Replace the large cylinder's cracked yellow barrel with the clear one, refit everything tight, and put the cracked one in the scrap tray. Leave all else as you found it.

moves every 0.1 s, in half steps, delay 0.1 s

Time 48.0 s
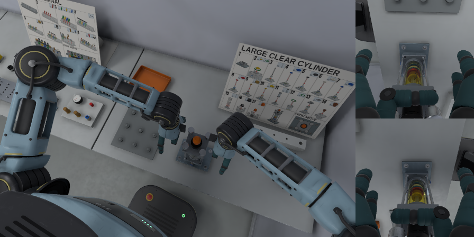C568 R533678291500600501463501407112t518434631i519566631m481480593r481434631e574602231 L492679308500600499537501593112t518566631i519434631m481520594r481566631e420603325

R473500457498550500500 L528500539500550498500
R469502458498550500500 L530500538500550498500
R466500461500550500500 L533500536500550498500
R461500464500550500500 L535500533502550499500
R459500466500550502500 L539500527502550499500
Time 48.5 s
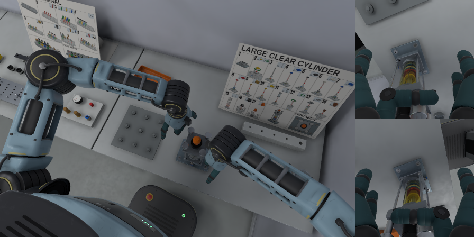C568 R527679283501600500433501426112t518434631i519566631m481480593r481434631e575600228 L498679317500600499568501574112t518566631i519434631m481520594r481566631e423607325

R453500471500550502500 L544500523502550499500
R439500478500550502500e478478532 L556500515500550500500
R429500488500548500500 L567500505500548500500
R444500503500536500500 L551500491500534498500
R477500519 L520500478
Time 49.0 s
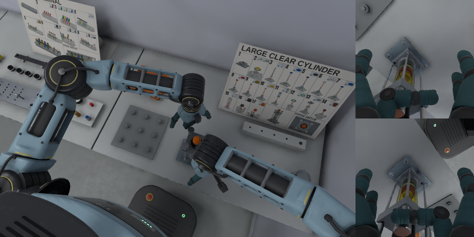C568 R516679279501600501411501454112t518434631i519566631m481480593r481434631e572596232 L509679320499600499589501546112t518566631i519434631m481520594r481566631e433610323

R535500537 L464498461
R577498549 L422498447502502499500m500501499e434474518
R585498542 L416500456
R564498523m500496500 L436500475m500498502
R514500495496500499500m500494497 L486500505m500495504
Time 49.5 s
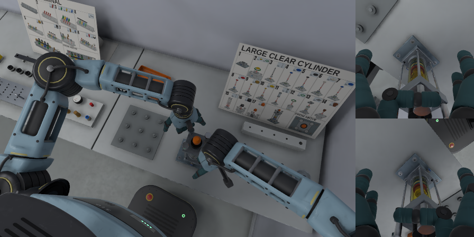C568 R525679283499600502409500458112t518434631i519566631m481482595r481434631e573598230 L501679315501600499591499541112t518566631i519434631m481522591r481566631e427609324

R468500470m500493496 L530500530m500493506
R431500461m500493494 L568498536m500493506
R417498468m500499498 L580498527m500499501
R437498489m500503501 L559498503m500503498
R473498512 L523498483m500504497
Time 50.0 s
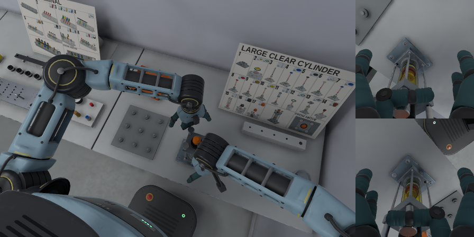C568 R516679279500600501409501459112t518434631i519566631m481476591r481434631e571596234 L510679320499600500591501541112t518566631i519434631m481517596r481566631e435610322

R531498534m500505503 L463498463m500504496
R575498548m500507505e518514477 L422498447m500506494
R585498542m500507506 L416498456m500506493
R564500525m500504506 L436498475m500503497
R514500495m500497503 L486498505m500498501
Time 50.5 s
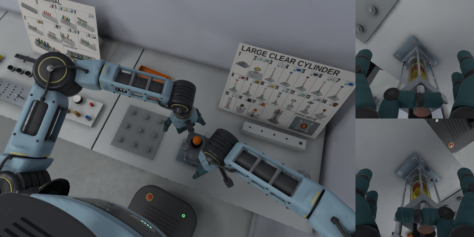C568 R525679283499600502409500458112t518434631i519566631m481486596r481434631e573598230 L501679315501600499591499541112t518566631i519434631m481524590r481566631e427609325

R468502470m500493500 L532498530m500493504
R431500461m500493499 L568498536m500493503
R416498466m500493495 L580498529m500495504
R433498478m500498495 L562498514m500499502
Rm500500496 Lm500501501
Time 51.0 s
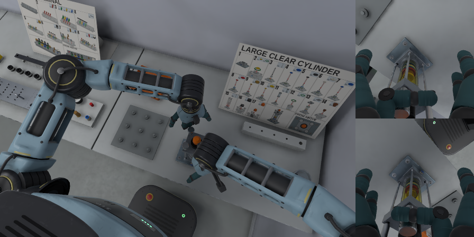C568 R517679279500600501409501459112t518434631i519566631m481478596r481434631e572597232 L509679320499600500591501541112t518566631i519434631m481518593r481566631e432610323

L512498501m500502500
R495498497m500502500 Lm500504498
Rm500503500 Lm500505497
Rm500503500 Lm500505497
Rm500501500 Lm500503497
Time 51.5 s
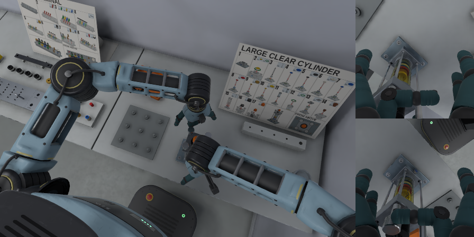C568 R514679278500600500409500459112t518434631i519566631m481480593r481434631e570596235 L512679321500600500591500540112t518566631i519434631m481522593r481566631e437611321

L499498498500498500500m500500499
R501500504m500499500 L496498491m500496501
R505498515 L492498482m500493503
R528498529m500499500 L467498466m500493503
R565498546m500498501 L426498446m500493504
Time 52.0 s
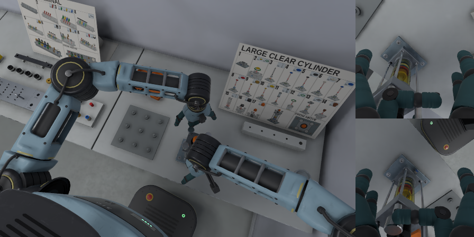C568 R514679279500600500409500459112t518434631i519566631m481481593r481434631e570596235 L512679321500600500591500541112t518566631i519434631m481522590r481566631e436611322

R583498548m500496501e518516473 L406498443m500493507
R576498534m500494500 L418498463m500493509
R539500509m500493499 L461500489m500493512
R490500479m500493496 L512502521m500495510
R449500463m500495493 L553500539m500500506
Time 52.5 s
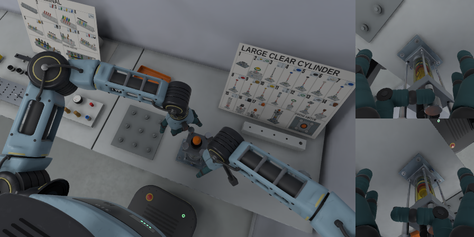C568 R526679283499600502409500458112t518434631i519566631m481477595r481434631e574599228 L500679316501600499591500541112t518566631i519434631m481515600r481566631e425609325

R418500463m500499493 L578498535m500504497
R423498478m500503499 L572496517m500505493
R451498501m500505502 L543498492m500504493e545500482
R503498523m500504504 L492498472
R557498544m500505505 L439498453m500504494
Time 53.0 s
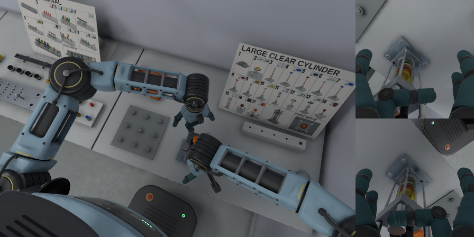C568 R515679279501600500409500459112t518434631i519566631m481477590r481434631e570596234 L511679320499600499591501541112t518566631i519434631m481518596r481566631e435611322

R583498548m500507508 L415500449m500505492
R578500535m500506508e517512473 L422500463m500503494
R539500509m500502506 L461498489m500499498
R488502479m500495502 L512498521m500495503
R447500463m500493499 L551498537m500493505
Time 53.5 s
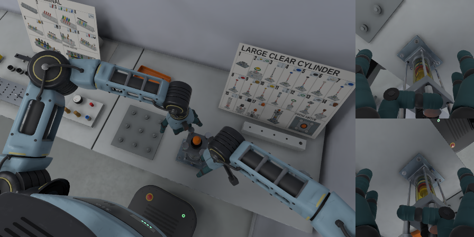C568 R526678284499600502409500458112t518434631i519566631m481486599r481434631e574599228 L499679315501600499591500541112t518566631i519434631m481523589r481566631e425608325

R418500463m500493497 L578498535m500494507
R425498478 L570498516m500498503
R452498501 L545496494m500501501
R503498523 L492498472m500502499
R557498544 L439498453m500504498
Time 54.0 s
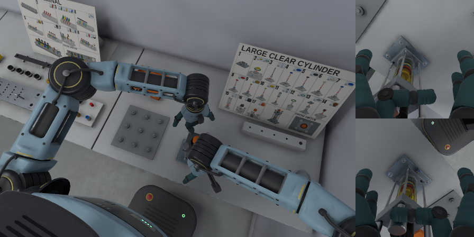C568 R515679279500600500409500459112t518434631i519566631m481477596r481434631e570596234 L511679320499600500591501541112t518566631i519434631m481518595r481566631e435610322

R583498548 L415498449m500506497
R578498535 L422500463m500504498
R541500510m500497498 L461498489m500500501
R490500479e496492501 L510500521m500495503
R447500463 L551498537m500493503
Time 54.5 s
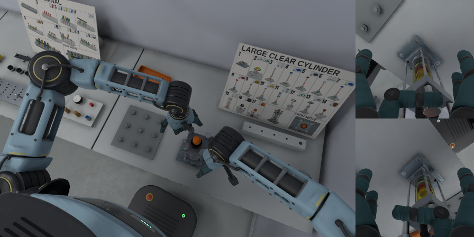C568 R526678283499600502409500458112t518434631i519566631m481479597r481434631e574599228 L500679316501600499591500541112t518566631i519434631m481523592r481566631e425608325

R418498463 L578498535m500493503
R423498478 L572496517m500498501
R452498501 L543498493m500501500
R503498523 L492498472m500502499
R557498544m500499500 L439498453m500504498
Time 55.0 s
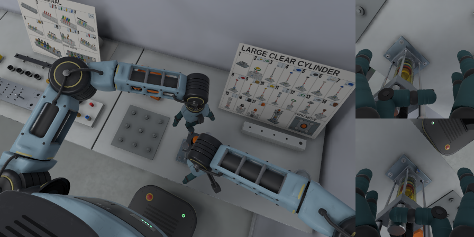C568 R515678279501600500409500459112t518434631i519566631m481477596r481434631e570596234 L511678320499600499591501541112t518566631i519434631m481518595r481566631e435610322

R583496548m500499500 L415500449m500505497e430476519
R580498535 L422500463m500503498
R540500511 L461500489m500499501
R490500479 L510500521m500494504
R447500465e485482519 L551498537m500493503
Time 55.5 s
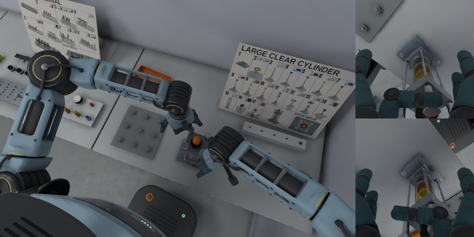C568 R526678283499600502409500458112t518434631i519566631m481478597r481434631e574599228 L500678316500600499591500541112t518566631i519434631m481523592r481566631e425608325

R420498463 L578498535m500493504
R425498478 L570498516m500498501
R452498501 L543498493m500501500
R503498523 L492498472m500503499
R557498544 L439498453m500505497
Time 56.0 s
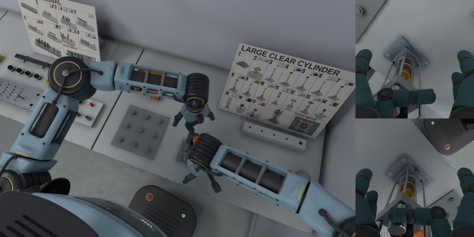C568 R515678279501600500409501459112t518434631i519566631m481476595r481434631e570596234 L511678320499600500591501541112t518566631i519434631m481517595r481566631e435610322

R583496548 L415498449m500507496
R578498535 L422500463
R539500507 L460500495m500500502
R489500477 L509498523m500495503
R447498461 L551498537m500493503
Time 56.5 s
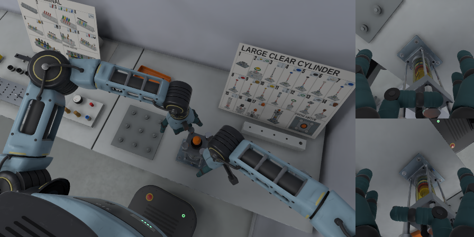C568 R526678283499600501409500458112t518434631i519566631m481477596r481434631e574599228 L500678316501600499591500541112t518566631i519434631m481524592r481566631e425608325

R419498461m500499499e475476537 L577498532m500494503
R425498478m500499499 L572498517m500498501
R452500501m500499499 L543498493m500501500
R502500525 L492498473
R558498542m500499500 L439498453m500503498
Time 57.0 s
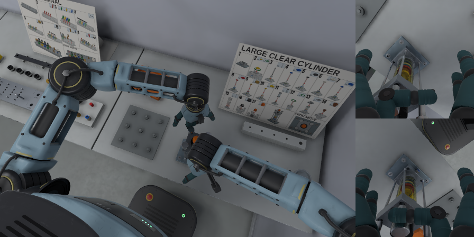C568 R515678280500600500409500459112t518434631i519566631m481476594r481434631e570596235 L510678320500600499591500541112t518566631i519434631m481520594r481566631e435610322

R586498538 L416498448m500503497
R580500525 L420500463e435478516
R554500498 L444498487m500495505e457486508
R527496473 L470498514m500493506
R512498468 L488498526m500493506
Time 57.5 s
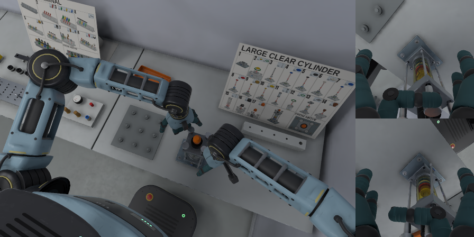C568 R527678284500600501409500458112t518434631i519566631m481476596r481434631e574599229 L498678315501600499591500541112t518566631i519434631m481522592r481566631e424607325

R503500478 Lm500497503
Lm500501500
L497500503m500502498
Lm500502498
hold
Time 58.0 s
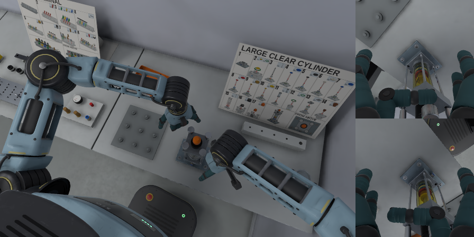C568 R528678281500600500409500459112t518434631i519566631m481475595r481434631e575599225 L498678318500600500591500541112t518566631i519434631m481519595r481566631e423607325

R499498498t500506500i500492500m500516520r500508500 Lt500493500i500508500m500484522r500492500
R506492499500492500500t500508500m500568538 L495498495500492500500t500492500m500423537
R515484499500484500500m500578533 L492498492500484500500m500427534
R528472502500472500500m500562518 L489498485500472500500m500443515
R538464503500464500500m500538500 L486498480500464500500m500470499
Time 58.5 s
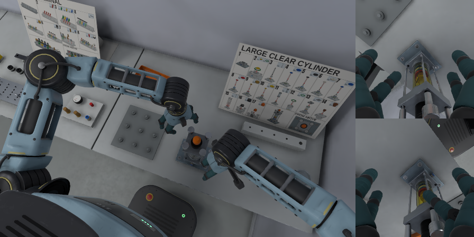C568 R530677281500600500411500454101t518442631i519559631m481532633r481442632e576600224 L497678318500600500589500546101t518558631i519441631m481461633r481558632e423607325

R546458505500458500500 L483498477500458500500m500487498
R551454504500454498500 L483496477500454500500
R551454504500454498500 L481496477500452500500
R550454505500452498500e504498472 L481496477500452500500
R550454505500452498500e501496478 L481498475500452500500
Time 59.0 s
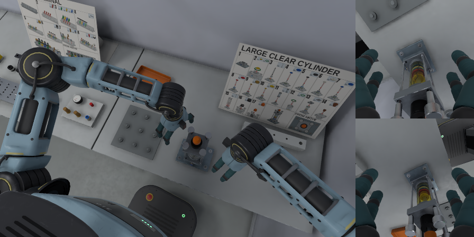C568 R539668282499600500429500430100t518442631i519558631m481557631r481442632e578601217 L494678313500600500571500570100t518558631i519442631m481442631r481558631e421605325

R550454505499452498500 L481498475500452500500
R550454505499454498500 L483498477500452500500
R548454505500456500500 L487498476500456500500
R540462503500462500500 L506500475500464500500
R531472501500470500500 L530502470500472500500
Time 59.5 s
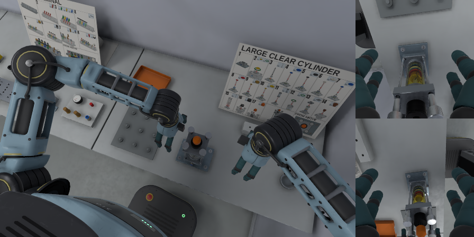C568 R550659283499600500455500411100t518442631i519558631m481558631r481442631e578601212 L491677309500600501544499590100t518558631i519442631m481442631r481558631e419603325

R516482500 L557504466
R506492499500492498500 L576506464498492500500
L582508464e588508473
R498498500 L580506465e585510470
L566506472
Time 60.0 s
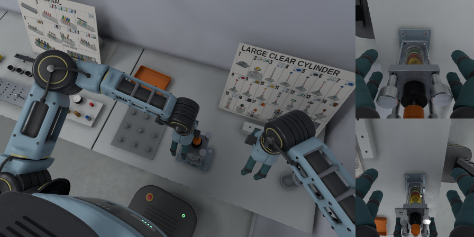C568 R553656284500600500465500406100t518442631i519558631m481558631r481442631e578601211 L504679302500600500535500594100t518558631i519442631m481442631r481558631e431604322

L548504478500500498500
L526502487
hold
hold
hold
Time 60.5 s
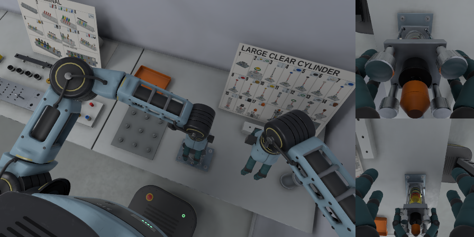C568 R553656284500600500465500406100t518442631i519558631m481558631r481442631e578601211 L512679299500600500535500594100t518558631i519442631m481442631r481558631e440605318

hold
Lt500494500i500506500m500506500r500495500
Lt500488500i500512500m500512500r500489500
L498500500t500489500i500512500m500512500r500489500
Lt500489500i500511500m500512500r500489500
Lt500490500i500511500m500511500r500489500
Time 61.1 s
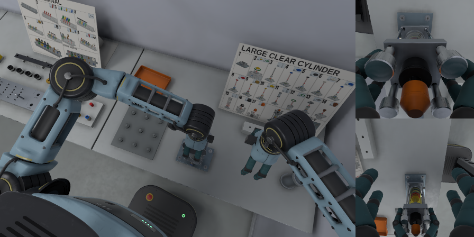C568 R553656284500600500465500406100t518442631i519558631m481558631r481442631e578601211 L512679299500600500535500594078t518547631i519452631m481453631r481548631e440605318

Lt500496500i500505500m500505500r500491500
Lt500495500i500509500m500509500
Lt500481498i500530496m500530496r500472497
Lt500468493i500548486m500548486r500454487
Lt500464491i500552482m500553482r500448483
Li500552482
L496494499m500552481
L496492499m500552482r500450484
L496490499t500467492i500551483m500551482r500451484
L498488500
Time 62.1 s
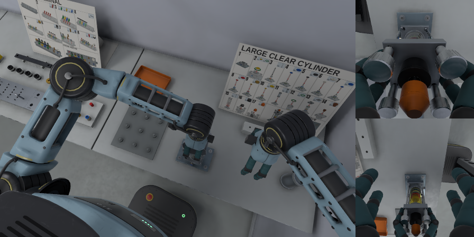C568 R553656284500600500465500406100t518442631i519558631m481558631r481442631e578601211 L512679299500600500535500594069t518542631i519457631m481457631r481542631e440605318

L498488500
L498488500
Lt500468493i500550484m500550483r500452485
L496488499
L497484497
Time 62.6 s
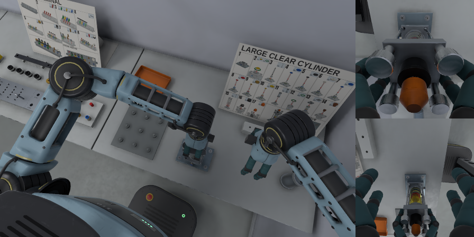C568 R553656284500600500465500406100t518442631i519558631m481558631r481442631e578601211 L512678299500600500535500594069t518542631i519457631m481457631r481542631e440605318

L497482497
L497480497
L497480497
L496488499
hold
